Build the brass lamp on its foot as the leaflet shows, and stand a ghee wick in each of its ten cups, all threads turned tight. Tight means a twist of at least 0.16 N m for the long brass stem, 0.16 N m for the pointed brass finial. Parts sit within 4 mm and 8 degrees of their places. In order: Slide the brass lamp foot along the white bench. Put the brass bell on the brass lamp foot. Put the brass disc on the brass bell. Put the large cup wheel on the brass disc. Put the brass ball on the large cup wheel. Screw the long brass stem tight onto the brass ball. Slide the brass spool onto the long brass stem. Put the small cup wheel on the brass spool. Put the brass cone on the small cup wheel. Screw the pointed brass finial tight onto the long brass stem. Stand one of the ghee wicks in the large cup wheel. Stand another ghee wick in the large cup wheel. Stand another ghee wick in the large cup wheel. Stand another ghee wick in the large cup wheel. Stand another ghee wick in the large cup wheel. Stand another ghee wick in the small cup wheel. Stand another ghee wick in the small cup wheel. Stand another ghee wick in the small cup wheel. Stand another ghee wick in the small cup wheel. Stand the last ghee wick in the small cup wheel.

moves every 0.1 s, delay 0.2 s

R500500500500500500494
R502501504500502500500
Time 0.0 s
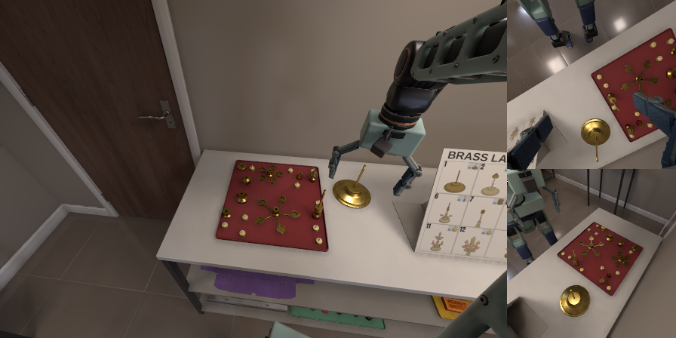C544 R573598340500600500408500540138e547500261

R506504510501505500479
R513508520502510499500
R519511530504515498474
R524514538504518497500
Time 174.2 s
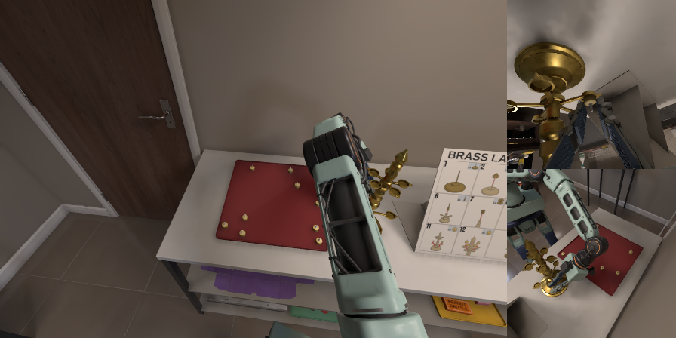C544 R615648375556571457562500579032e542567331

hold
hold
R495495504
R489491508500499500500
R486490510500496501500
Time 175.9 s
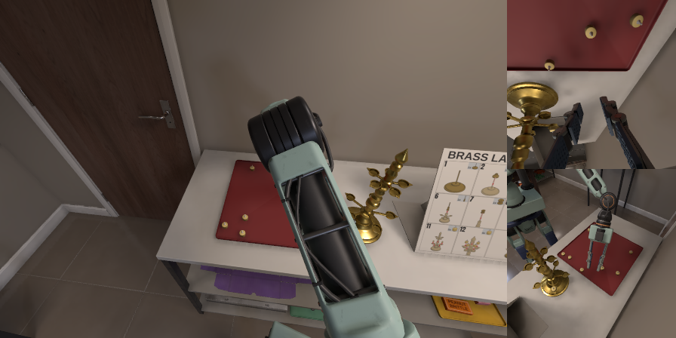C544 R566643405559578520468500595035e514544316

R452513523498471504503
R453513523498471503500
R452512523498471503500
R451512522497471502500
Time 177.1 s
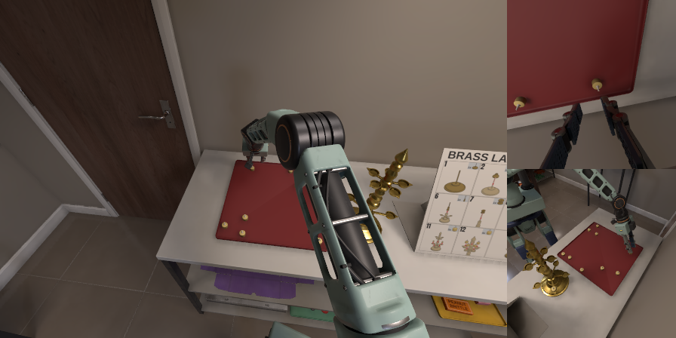C544 R507658433502586551400501502038e527554325

R496501501
hold
R500501500
hold
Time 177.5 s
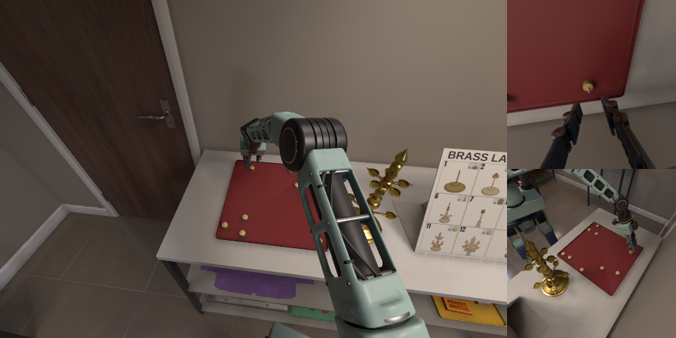C544 R505659434499586550400500498038e529556326

hold
R500505500
R500511500
R500518500
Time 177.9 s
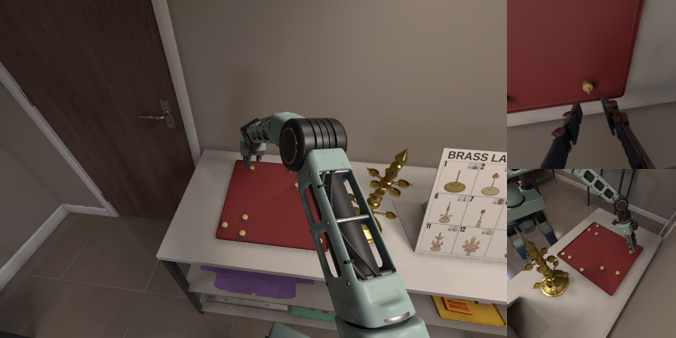C544 R505660434499586550400500498038e529557326

R500520500
R500518500
R500513500
R500507500
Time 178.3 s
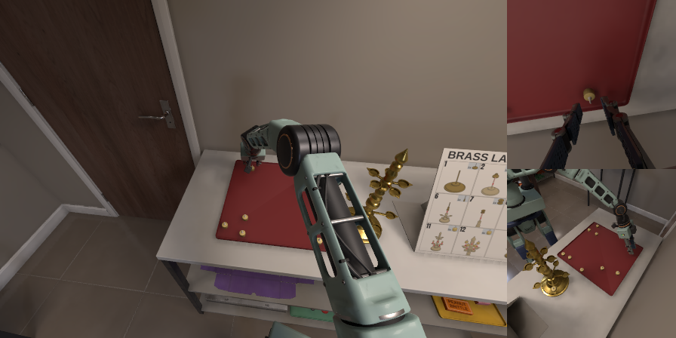C544 R505668434499586550400500498038e528562328

hold
hold
R500500500500499500482
hold
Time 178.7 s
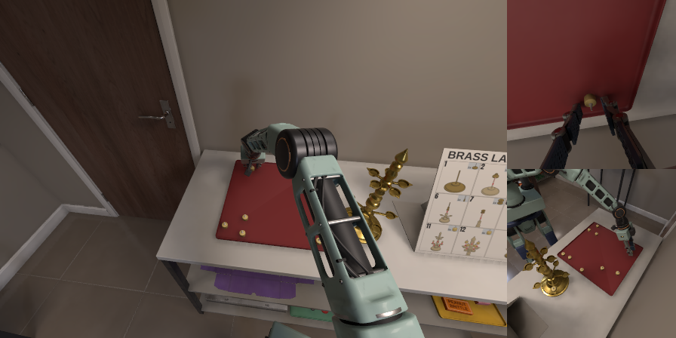C544 R505669434499586550400500498038e527563328

R500500500500500500500
hold
hold
hold
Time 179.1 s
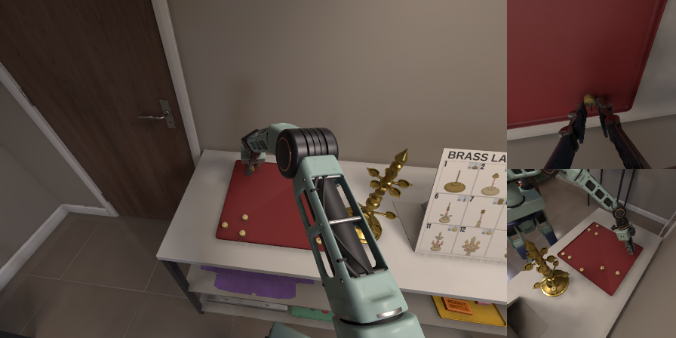C544 R505669434499586550400500497021e528563328

R500492500
R500483499
R501470498
R503460496500499500500
R507452492e516465488
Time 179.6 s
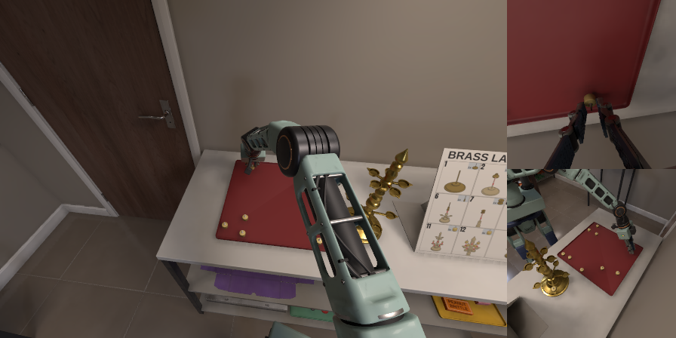C544 R505663434499586550400500497021e528558327

R513451486499498500500e519460483
R518455479e519458479
R522461473500498500500e521457475
R527469468
